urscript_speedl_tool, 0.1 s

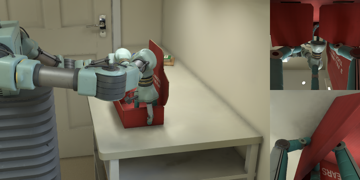R 50 618 1260, 8 100 2, -20 -1 98, 4, tips 0 -19 143, 7 3 143, -2 3 140. L -16 542 1452, 20 20 -96, 83 49 27, 72, tips 0 45 147, 31 -26 146, -40 -23 146. Base. Camera 641, 0 37 93, 100 0 0

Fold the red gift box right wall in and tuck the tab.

speedl(in_tool([0.000, 0.000, 0.000, 0.00, 0.00, 0.00]), a=5) # right
rq_move(237) # right
set_thumb([0.000, 0.000, 0.000]) # right
set_index([0.000, 0.000, 0.000]) # right
set_middle([0.000, 0.000, 0.000]) # right
speedl(in_tool([-0.031, -0.020, -0.005, 0.00, 0.00, 0.00]), a=5) # left
rq_move(119) # left
set_thumb([0.000, 0.000, 0.000]) # left
set_index([0.000, 0.000, 0.000]) # left
set_middle([0.000, 0.000, 0.000]) # left
set_base([0.000, 0.000, 0.00])
